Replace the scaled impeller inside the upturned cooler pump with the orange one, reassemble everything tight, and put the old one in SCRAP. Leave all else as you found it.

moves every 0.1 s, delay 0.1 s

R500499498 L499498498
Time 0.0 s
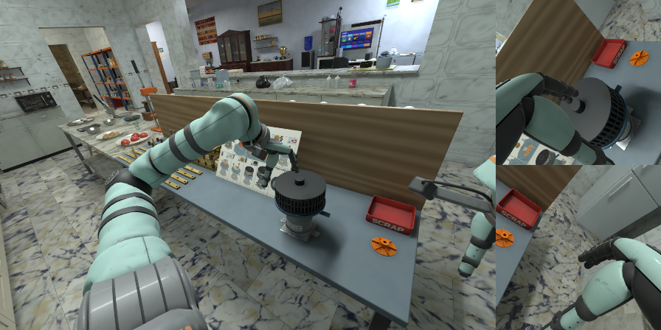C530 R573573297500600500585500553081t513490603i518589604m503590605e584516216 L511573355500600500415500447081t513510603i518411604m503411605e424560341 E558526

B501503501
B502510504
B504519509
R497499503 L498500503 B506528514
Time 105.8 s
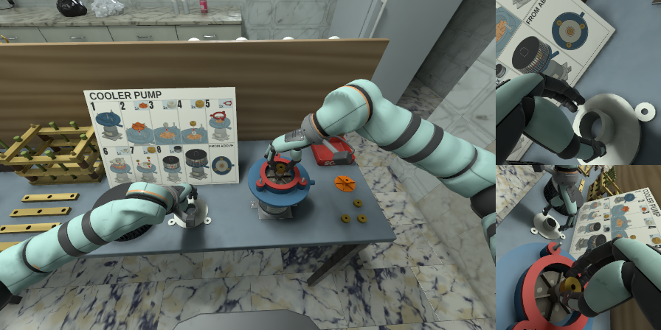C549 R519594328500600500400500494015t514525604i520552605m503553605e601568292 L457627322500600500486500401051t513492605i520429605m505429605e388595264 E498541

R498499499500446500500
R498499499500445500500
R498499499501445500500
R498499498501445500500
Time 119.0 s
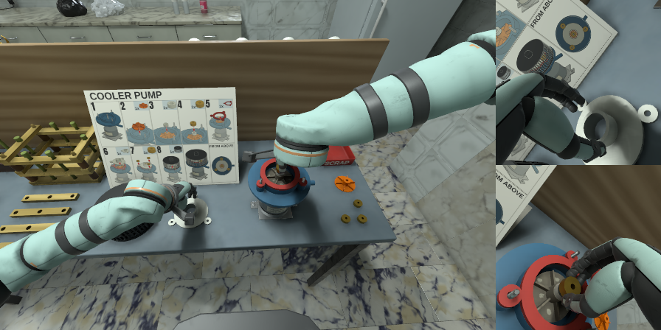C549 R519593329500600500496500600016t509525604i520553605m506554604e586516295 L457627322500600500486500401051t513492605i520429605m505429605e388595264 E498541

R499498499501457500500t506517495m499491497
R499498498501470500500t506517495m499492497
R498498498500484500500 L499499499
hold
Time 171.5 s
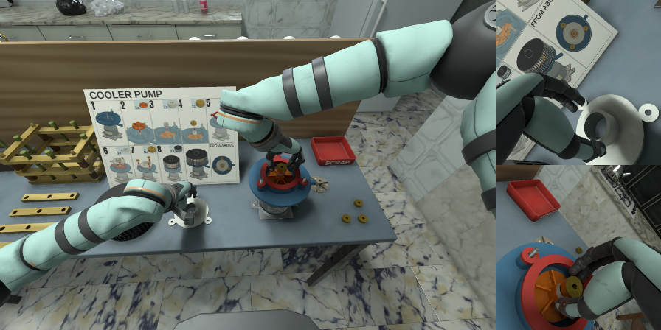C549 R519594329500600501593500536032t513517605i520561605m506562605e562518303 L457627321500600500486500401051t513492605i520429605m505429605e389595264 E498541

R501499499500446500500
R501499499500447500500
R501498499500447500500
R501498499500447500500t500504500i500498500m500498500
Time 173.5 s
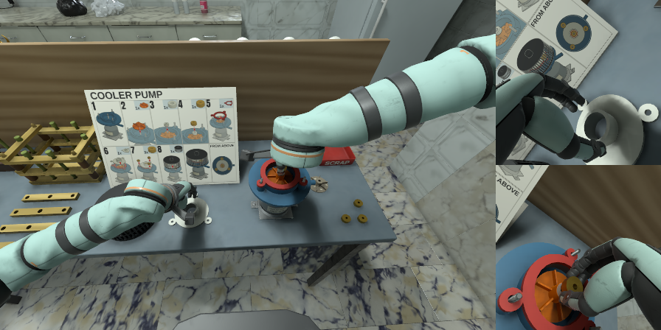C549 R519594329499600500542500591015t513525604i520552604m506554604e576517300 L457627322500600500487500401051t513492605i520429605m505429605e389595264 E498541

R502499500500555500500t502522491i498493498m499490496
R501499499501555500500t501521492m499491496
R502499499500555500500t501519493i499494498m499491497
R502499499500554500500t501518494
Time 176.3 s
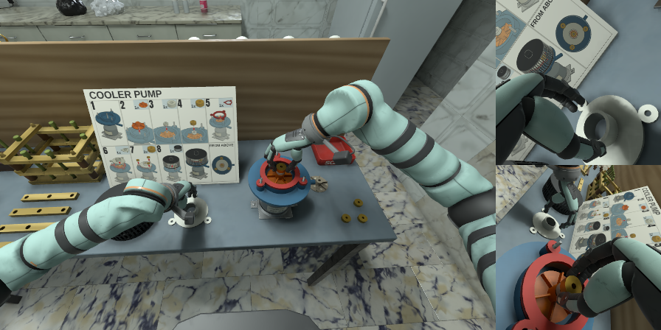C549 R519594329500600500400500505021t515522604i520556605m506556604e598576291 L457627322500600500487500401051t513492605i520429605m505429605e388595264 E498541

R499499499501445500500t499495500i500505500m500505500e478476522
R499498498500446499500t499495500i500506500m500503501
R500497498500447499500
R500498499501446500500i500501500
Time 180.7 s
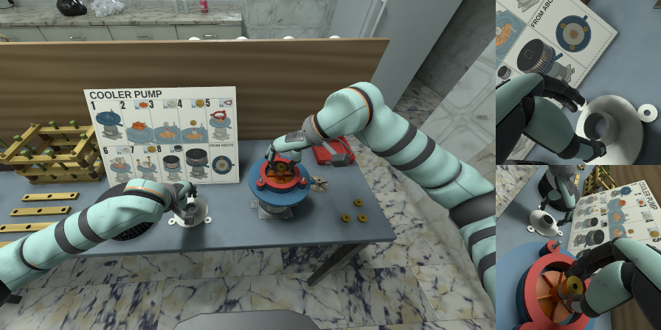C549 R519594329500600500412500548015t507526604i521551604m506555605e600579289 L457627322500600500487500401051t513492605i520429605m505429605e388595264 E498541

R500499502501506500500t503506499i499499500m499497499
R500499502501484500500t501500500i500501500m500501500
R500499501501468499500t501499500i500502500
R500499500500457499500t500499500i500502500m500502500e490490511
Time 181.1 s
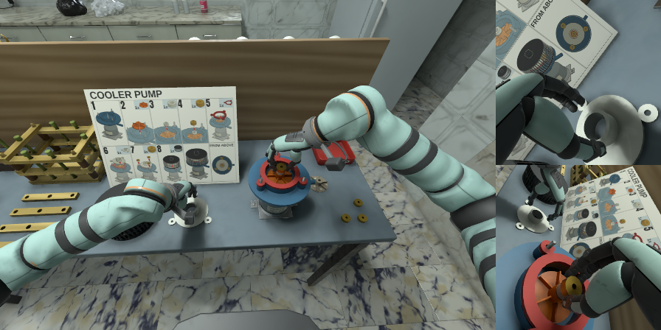C549 R519595329500600500402500521020t508523604i522555605m506556605e600578289 L457627322500600500487500401051t513492605i520429605m505429605e388595264 E498541

R500499500500452499500t500499500i500502500m500503500
R499499499501451500500t501495500i499505500m500506500
R499499498501452500500t503494500i499507500
R500498498500453499500t503495500i499506500
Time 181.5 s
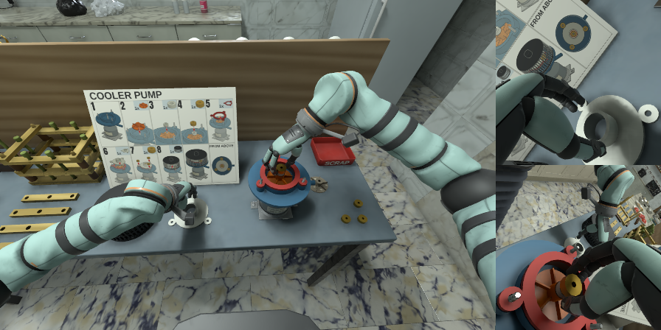C549 R519595329500600500410500457028t509519604i521559605m506561605e593569297 L457627322500600500487500401051t513492605i520429605m505429605e388595264 E498541

R500498499500452499500t503497500i499503500
R500498499501454500500
R500498499501463500500
R500498499501473500500
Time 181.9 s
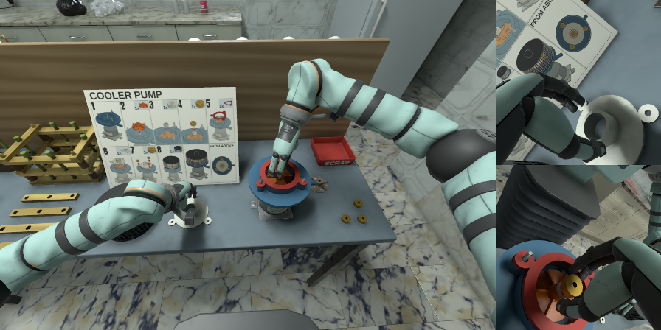C549 R519595329500600500455500411033t512517604i520562605m506562605e582556304 L457627321500600500487500401051t513492605i520429605m505429605e388595264 E498541

R500498499500485500500
hold
Rt501500500
R501499498t501503500i500498500m499497500
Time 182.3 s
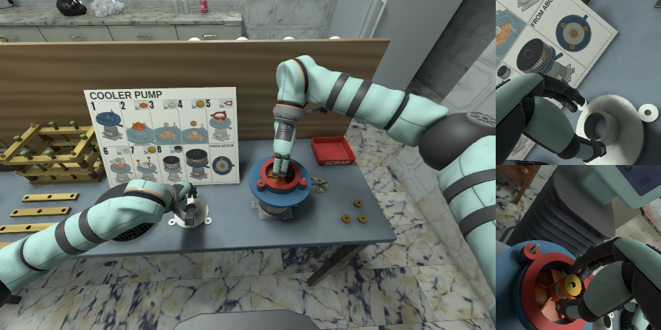C549 R519595329500600500468500405033t512517604i520562605m506562605e579553305 L457627322500600500486500401051t513492605i520429605m505429605e388595264 E498541

Rt501508500i500492500m499491500
Rt500504500i500497500m500497499
Rt501518495i499491498m500492497
Rt500502500i500497500m500496500
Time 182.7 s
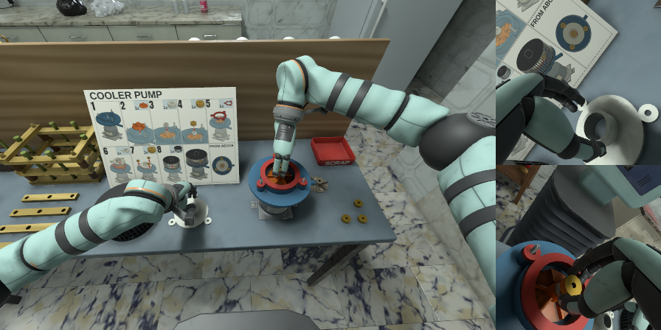C549 R519595329500600500467500405018t513524603i520556605m505555604e579553305 L457627321500600500487500401051t513492605i520429605m505429605e388595264 E498541

Rt500497501i500496501m500497501
Rt501509498i499496499m500497499
Rt503527489i498488496m499490495
Rt506541476i497481491m499483490
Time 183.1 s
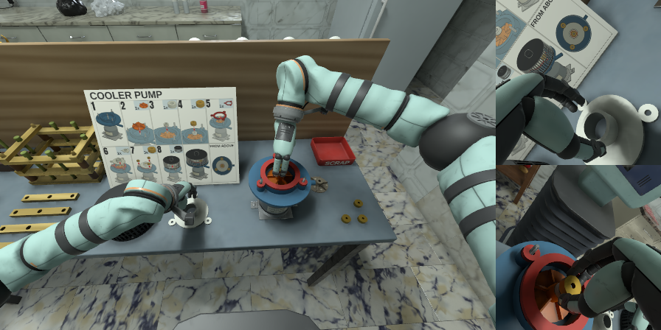C549 R519595329500600500467500405017t513524604i520554605m505553604e579553305 L457627322500600500486500401051t513492605i520429605m505429605e388595264 E498541

Rt506540476i497480491
R501498498501502500500t506540476i497477490m499481491
R501498498501511500500
R501499498500524500500e515521493
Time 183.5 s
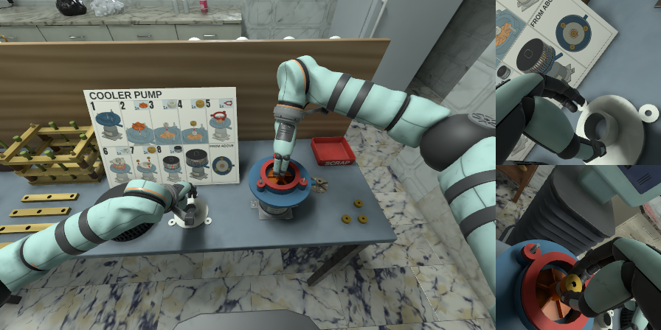C549 R519595329500600501461501408015t512526604i520554605m508553604e581554305 L457627321500600500487500401051t513492605i520429605m505429605e389595263 E498541

R502499498500538500500t506538478i497480492m496482491
R502499499500548501500t507534482i497484493m496484492
R501499499500553501500t510529486i497488495m495486493
R500499500500555500500t514524490i497491497m495487494e525533477
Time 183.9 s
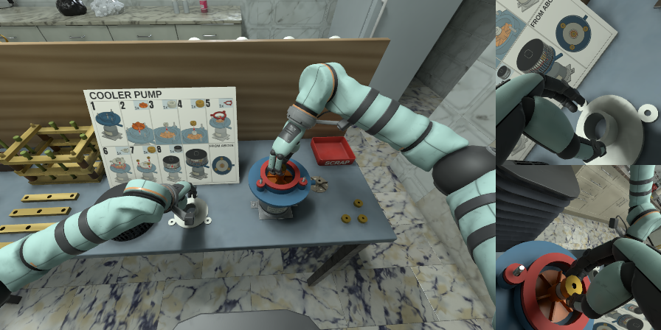C549 R519595329500600501412501453012t502528602i521551604m509554605e592568297 L457627322500600500486500401051t513492605i520429605m505429605e388595264 E498541

R500498501500555501500t518521493i497493498m496488495
R500498501500551501500t519520493i498494498
R500498499500532501500t519518494i497491497
R500497495500511501500t509513496i498492497m499495498
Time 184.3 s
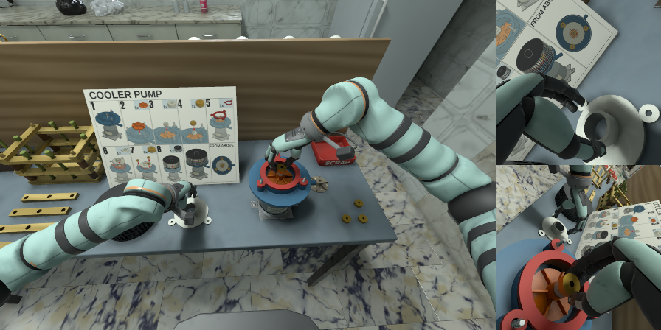C549 R519595329500600500402500519007t505531602i521554605m505547602e600576289 L457627321500600500486500401051t513492605i520429605m505429605e388595263 E498541

Rt509514496i498489497m499496499
hold
R499498495500501500500
R500498495500510499500t510512497m500496499
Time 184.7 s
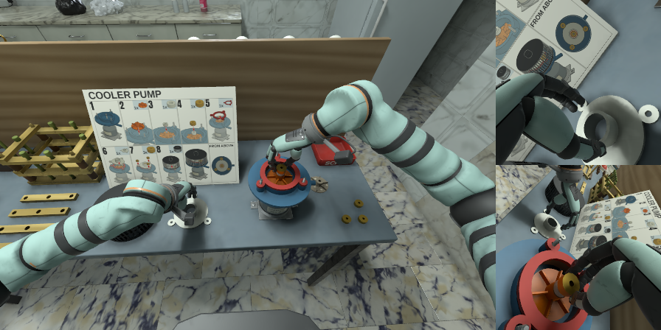C549 R519595329499600500402499522006t504532602i521554605m505547603e600577288 L457627321500600500487500401051t513492605i520429605m505429605e388595263 E498541

R500498495500520499500t510508498i498492498m500498500
R499498495500524500500t510504500i498493499m501499501
R500498495500523500500t511502501i498494499m501500500
R500498495500514500500t511498501i498498499m501503500
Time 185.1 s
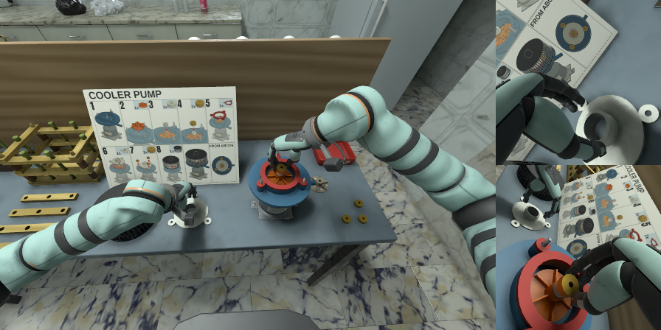C549 R519595329499600501415499552006t502533602i521553606m505549605e601578287 L457627321500600500487500401051t513492605i520429605m505429605e388595263 E498541

R499497495500505500500t510490503i499504500m500509501
Rt509484503i500509500m500513501
Rt509486502i500509500
Rt508490500
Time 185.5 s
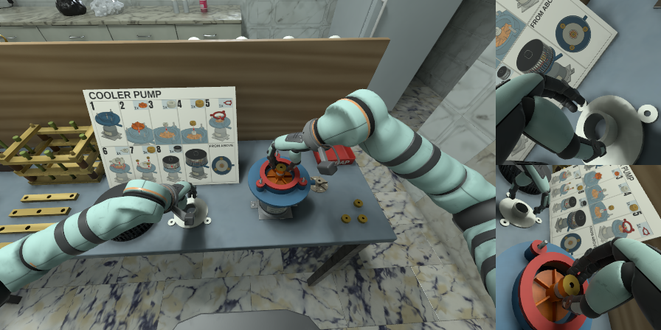C549 R519594329499600501417499556029t510519605i521561606m506560605e601578288 L457627321500600500486500401051t513492605i520429605m505429605e388595264 E498541

Rt503496500i499502500
Rt500499500
R500499499t499501500
R500493498500498500500 L500501499
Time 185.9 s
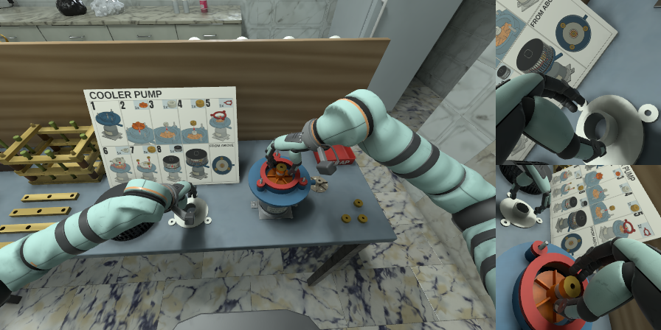C549 R519594329499600501417499556035t513515605i520563606m506562605e601578288 L457627322500600500486500401051t513492605i520429605m505429605e388595264 E498541

R500483498500496500500 L500505498
R509477499500485499500 L500508498
R525476499500468499500 L500508499
R539483499500457500500 L500508499t500495500i500505500m501505500
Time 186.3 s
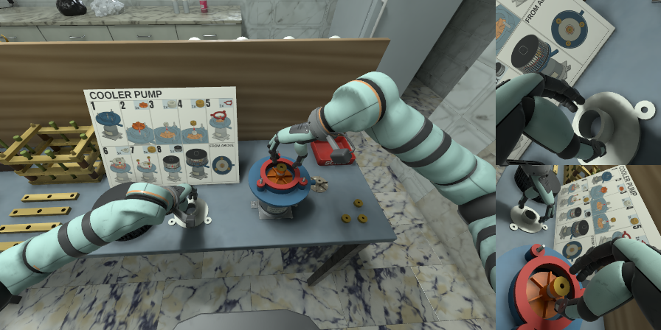C549 R524586329501600500406500533034t513516604i520563606m506562605e604572289 L457631322500600500487500401051t513492605i520429605m505429605e389597262 E498541

R549495499500452500500 L501507499
R552508499500450500500 L501505499i500505500m500505500
R551517499499450500500 Lt500496500i500505500m500505500
R547525498499450499500 Lt500496500i500505500m500505500
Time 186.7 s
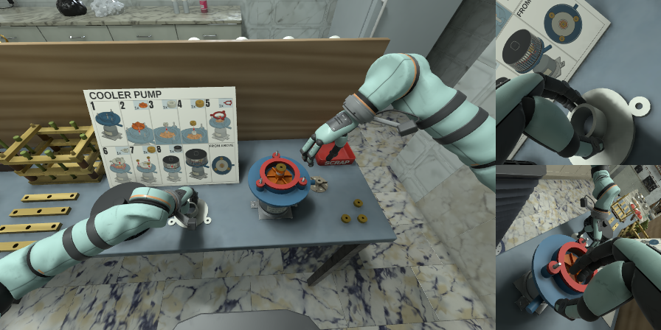C549 R546589329499600500409500459034t513516604i520563606m506562605e610562285 L457633321500600500487500401040t513488605i520435605m505435605e389598262 E498541

R543531498500450499500 Lt500496500i500503500m500503500
R540535498500450499500 Lt500494499i500503499m500503499
R538538499500450499500 Lt501481496i499508498m500508497
R538539498500450499500 Lt503469491i499514497m499514495
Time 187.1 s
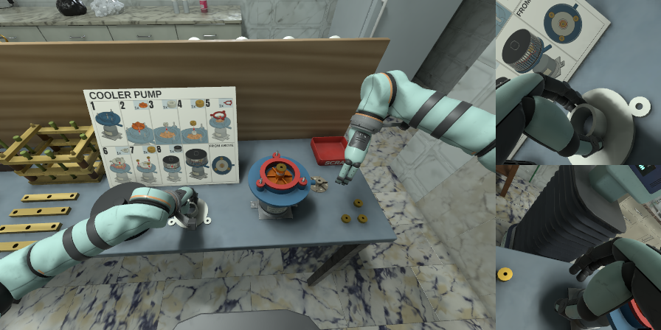C549 R564605328499600500462499408034t513516604i520563606m506562605e607554289 L457633321500600500487500401036t513486605i520437605m506437605e389598261 E498541

R538539498501449499500 Lt503470490
R536539498501450498500 Lt503471491i498516496m499515495
R534537498500453498500 Lt502476493i498514497m500514496
R526532498500461499500 Lt501480495i498512498m501511497
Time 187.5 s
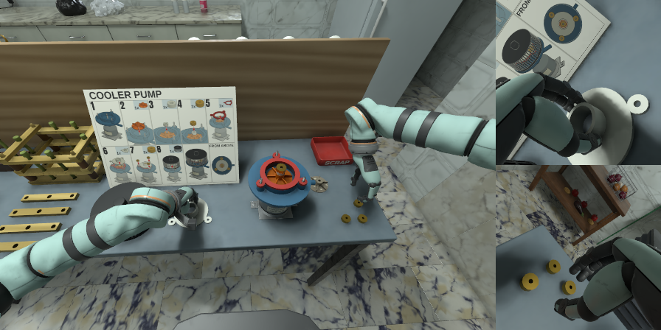C549 R580622328499600499534500406034t513516604i520563606m506562605e604551292 L457633321500600500487500401034t513484604i520437605m504437605e389598261 E498541

R514525498501472499500 Lt501486497i499509499m501508498
R505515498501484499500 Lt500493499i499505499m501504499
R501505499500494499500 Lt500495499i499504499
R500500499 Lt500495500m500503500
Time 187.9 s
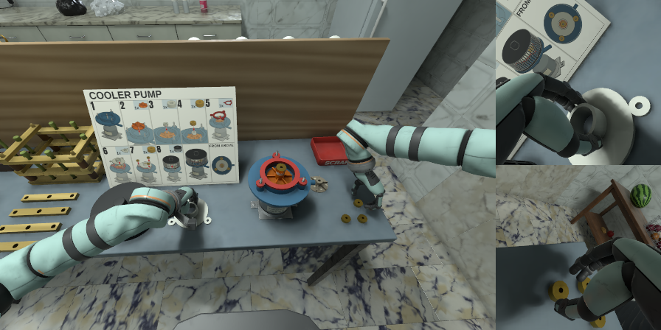C549 R583630328499600499559500419034t513516604i520563606m506562605e603553293 L457633321500600500487500401036t513486605i520438605m506437605e389598261 E498541

Lt500493500
Lt501489498i499505499m500505499
R500501499 L500493499t501483497i499507499m500507498
R501505499 L500483500t501484497
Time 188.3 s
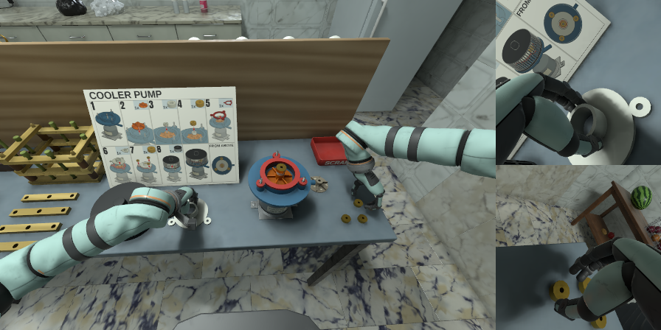C549 R584631328500600499559499419034t513516604i520563606m506562605e603553293 L457632321500600500486500401036t513486605i520438605m505438605e389597262 E498541

R501507499501500500500 L503470500t501485497
R500507499 L507456500t501486497
R500506499t500506500i500493499m500495500 L510446500t501485497
R500506499501500500500t500510500 L512441501i499508499
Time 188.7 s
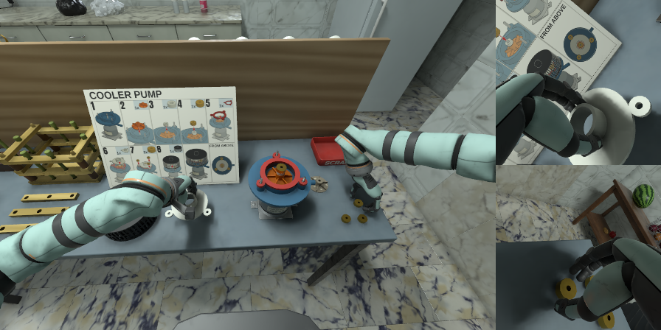C549 R584634328500600500559500419032t513517604i520561606m506562605e603555293 L460615322500600500487500401035t513485604i520438605m505438605e390591270 E498541

R500504499t500505500i500494500m500495500 L517441501t501486498
Rt500504500i500495500m500495500 L524444502
Rt500504499i500498500m500497499 L533451503
Rt501517495i499493498m499493497 L543460504t501488498i499506499m500506498
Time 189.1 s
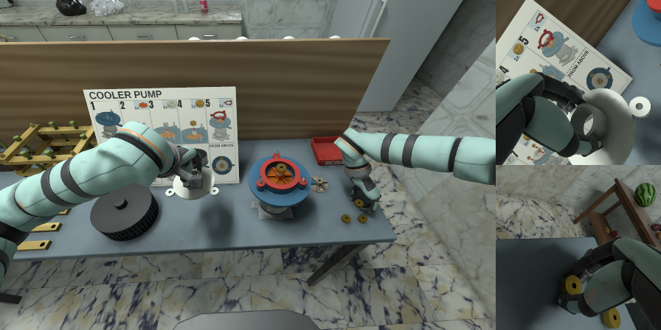C549 R584636328500600501559501419020t513523604i520555606m506555605e603556293 L473589323500600500487500401035t513486605i520438605m505438605e398574288 E498541

Rt503528488i498488495m499488494 L551471505t501489498m500505499
Rt503530486i498485494m499487494 L556482505t501490499i500505499e552481528
Rt503529487i498483494m500486494 L558491505m500504499e556491521
L559496505e557496515
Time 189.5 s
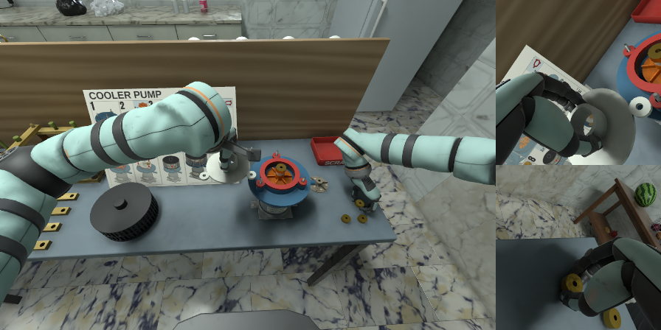C549 R584636328500600501559501419016t513527604i520555605m505554604e602556293 L498583326499600500487499401036t513486605i520438605m505438605e420563301 E498541

L557498505i499505499e556499509
Rt503527487e499504500 L553500505e552502504
Rt503525489i498485495m499488495 L541505503
Rt503523491i498486496m499489496 L522512501
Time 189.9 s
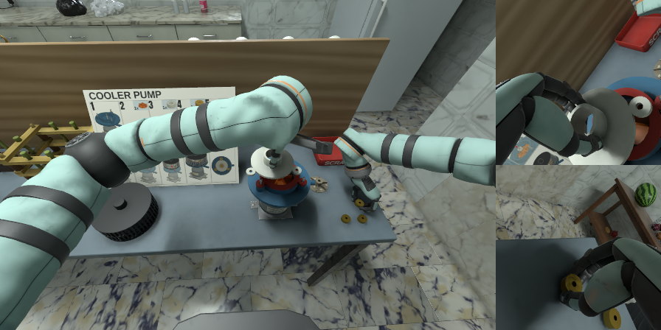C549 R584636328500600501559501419016t513526604i520555605m506554604e602557292 L517584328499600499487499401036t513486605i520438605m505438605e442561303 E498541

Rt503521492i498487496m499490496 L507512500
Rt503520493i498488496
Rt503518494i498489496m499491497 L499500499
Rt502516494m499492497
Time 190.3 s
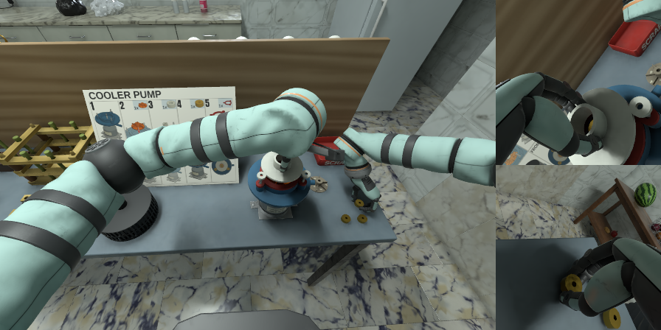C549 R584636328500600501559501419016t513525604i520555605m505554604e603557292 L519588328500600500486500401036t513486605i520438605m505438605e444564302 E498541

Ri499491497m500494498
L499499498500499500500
Rt502520493i499489497m500492497 L498500498
Rt503523491i498487496m500490496 L498501498
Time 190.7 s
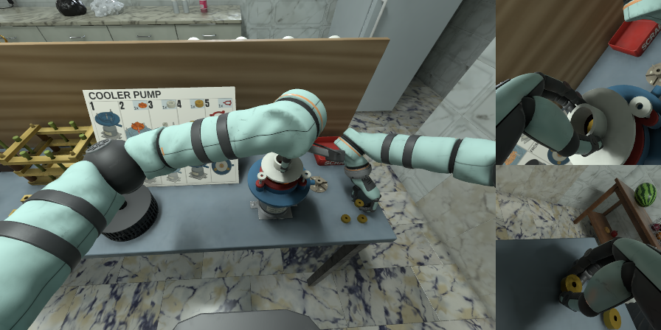C549 R584636328500600501559501419017t513525604i520555605m505554605e602557292 L519588328500600500487500401036t513486605i520438605m505438605e444564302 E498541

L499502498
Rt503523491i498486495m499489496 L499503499
L499504499
Rt502522492m499490496 L499503498
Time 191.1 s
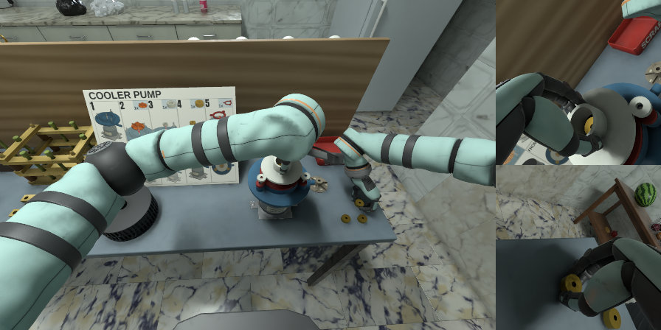C549 R584636328500600501559501419016t513525604i521555605m505553605e603557292 L519590328500600500487500401036t513486605i520438605m505438605e444566302 E498541

Rt502521492i497488496m500491496
Rt502520493m500492497
Rt502519494i498489497m500493497
Rt502518494
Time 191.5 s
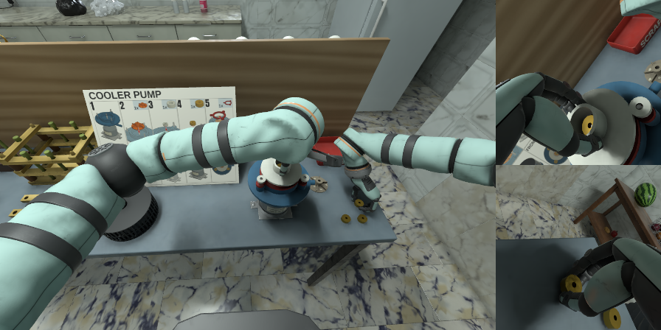C549 R584636328500600501559501419016t513525604i520555605m505553605e603557292 L519591328500600500487500401036t513486605i520438605m505438605e444566302 E498541

Ri499489497
Rt502517495i498490497
Rt502516495m500494498
Rt502515495 L499498498
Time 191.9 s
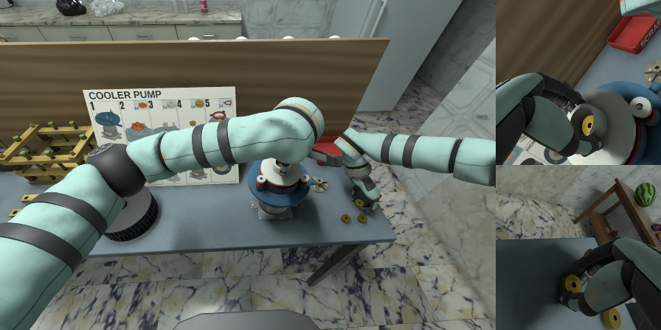C549 R584636328500600501559501419017t513525604i519555605m505553605e603557292 L519591328500600500487500401036t513486605i520438605m505438605e444566302 E498541

Ri499491497m500495498
hold
hold
Rt502517494i499490496m500493497 L499502498
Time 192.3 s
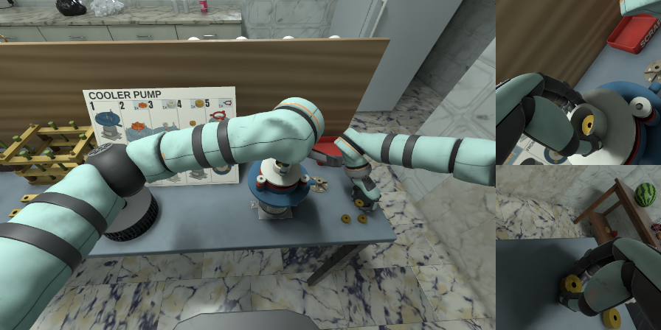C549 R584636328500600501559501419017t513525604i520555605m505554605e603557292 L519591328500600500487500401036t513486605i520438605m505437605e444566302 E498541

Rt502519494i498489497 L499505498
Rt502520493i498488496m500492497 L499505499
Rt502522492i498487496m500491496 L499504499t501492499i499504500m500504499
L499502498t500497500i500501500m500501500
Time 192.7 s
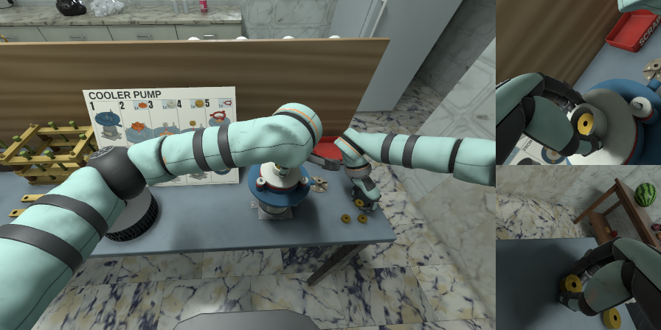C549 R584636328500600501559501419016t513525604i520555605m505553605e603557292 L519593328500600500487500401036t513486605i520437605m505437605e444568302 E498541

Rt502520493i498488496m500492497 L499500498t500501500i500499500m500499500
Li500499500m500499500
Rt502519493m500493497 L499499499t500502500i500498500m500498500
Rt501518494i499489497 Lt500503500i500498500m500498500
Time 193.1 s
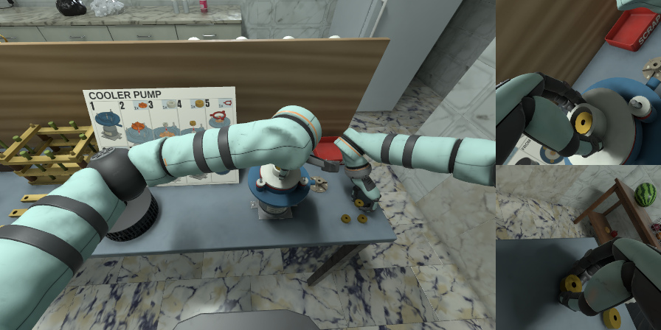C549 R584636328500600501559501419016t513525604i519555605m505553605e603557292 L519594328500600500487500401039t513487605i520436606m505435606e444568302 E498541

Lt500506500i500495500m500494500
Li500494500
Lt500503500
R499497499500499499500t502516495i499490497m500494498 L499497498i500498500
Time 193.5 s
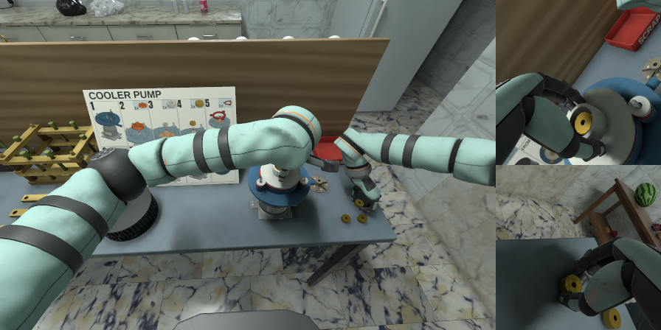C549 R584636328500600501559501419016t513525604i520555605m505554605e603557292 L519594328500600500487500401050t512493605i520430606m505430606e443568302 E498541

R498489498500493499500 L499488498
R495480498500484500500t502515495 L494478498t500498500i500502500m500503500
R485472497500470500500i498491497m500495498 L476479496t500496500i500504500m500505500
R475468496500458500500t501514496 L455486495i500504500m500505500e461498500
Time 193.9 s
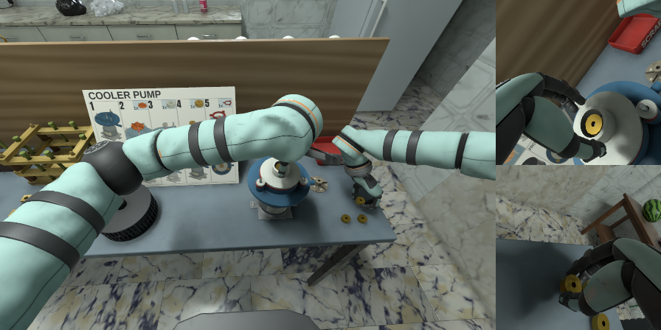C549 R579627327500600501583501444017t513525604i520555605m505554605e602550292 L512587327500600500487500401046t512491605i520432606m505433606e439564303 E498541

R469467495500453499500 L442495494i500505500m500504500e449507494
R467468495500452499500t502515496 L437503493t500497500e443512488
R467469495500451500500 L437509493t500496500e442516481
R468469495499451500500t502516495m500494498 L438513493t500500499m500501500e443519475
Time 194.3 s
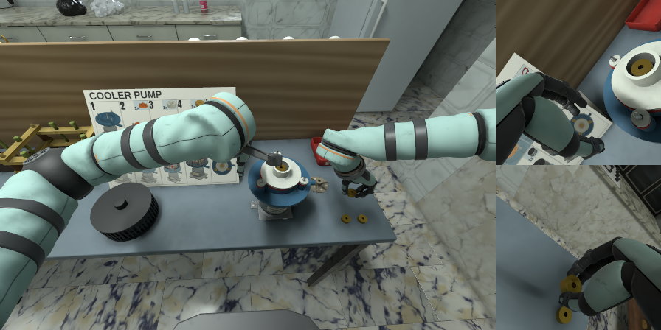C549 R567615326500600501600500507017t513525605i520554605m505554605e601536293 L489589325501600500487500401039t513488605i520436606m505436606e415569298 E498541

R468469495499451499500 L439514493t500495499i500504499m500503499e444521467
R468469494500452499500 L439516493t500498500i500501500m500500499e447522460
R468468494500452500500t502515495m500495498 L438516493e449519454
R468469494499451500500 L438517493m500499500e452515449
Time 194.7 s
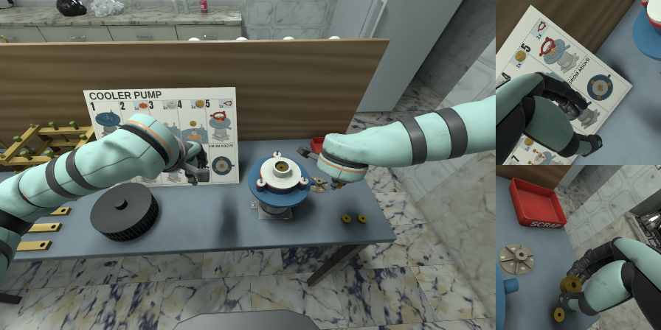C549 R553602324501600501568499574017t513525604i520555605m506554605e601525289 L462596323501600500487500401035t513485605i520437605m505437605e391577281 E498541

R467468495499451500500t502514495 L439516493e457510445
R466469495500452501500 L440516494e462505443
R467475495500452501500t502515495 L440516494500500500500e468501442
R470483496499454501500t502518494i498489496m499493497 L441516493e474498443
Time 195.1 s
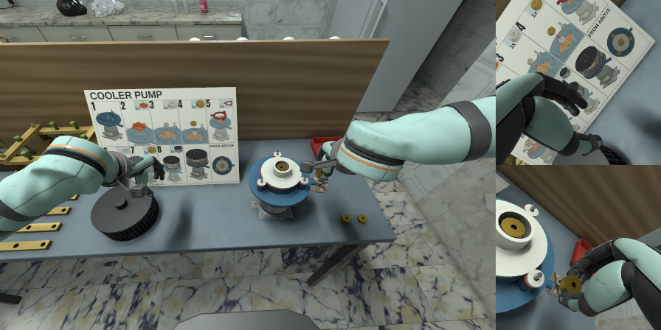C549 R538589322501600501498499600017t513525604i520555605m506554605e607520282 L435603321501600500487500401036t513485605i520437606m505437605e374580255 E498541

R481496498499464501500 L443516494e481496448
R493508500500476501500t502519494 L449517494e488497456
R500508501500488501500 L467518496
R502503500 L485517498
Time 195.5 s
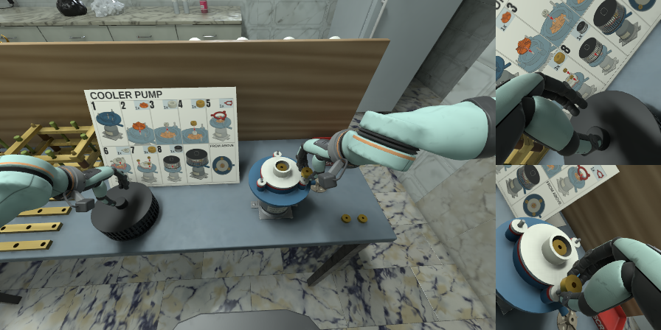C549 R533590322501600501459499591017t513525604i519555605m505554605e610523280 L414611319501600500487500401036t513485605i520437606m505437605e368579236 E498541

L495510498
hold
hold
hold
hold
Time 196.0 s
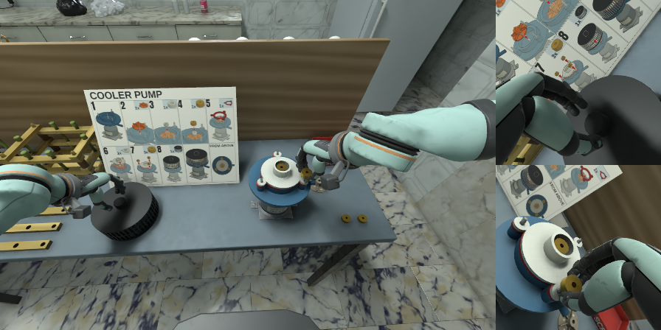C549 R533591322500600501459499591016t513525604i519555605m505554605e610523280 L412614319501600500487500401036t513485605i520437606m505437605e368580234 E498541

hold
L503498500
hold
hold
hold
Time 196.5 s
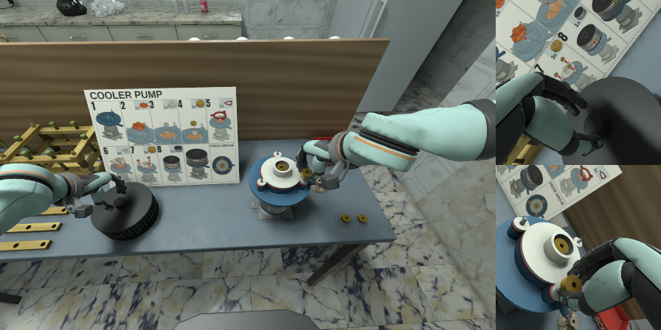C549 R533591322500600501459499591016t513525604i519555605m505554605e610523280 L413614319501600500487500401036t513485605i520437606m505437605e368581235 E498541

R500499499
R500500500
R500502500
R500503499
R501503499
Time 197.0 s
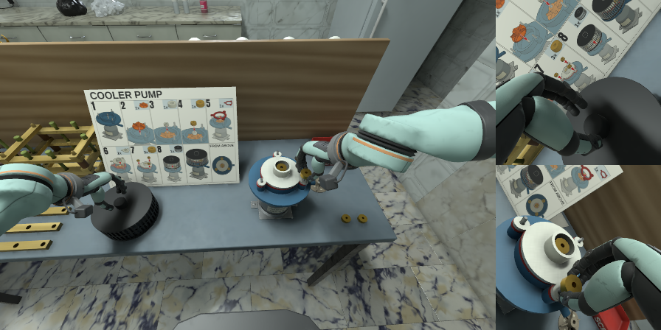C549 R533592322500600501459499591016t513525604i519555605m505554605e610523281 L413614319501600500487500401036t513485605i520437606m505437605e368581235 E498541

R501503499
hold
Rt501518494
hold
